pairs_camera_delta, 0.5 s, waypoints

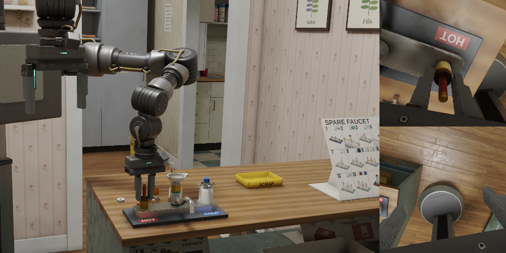R -270 -43 979, -4 98 19, -65 12 -75, 110. L -134 205 1427, -4 98 19, -88 5 -47, 27. Base. Camera 550, 4 -98 -19

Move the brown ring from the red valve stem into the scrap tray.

R: position x=+0 y=+0 z=+0 | L: position x=+1 y=-21 z=-4 rotation rx=-0.2 ry=+0.0 rz=-0.1 grip=-12 | base forward=+0 left=+0 turn_left=+0.0
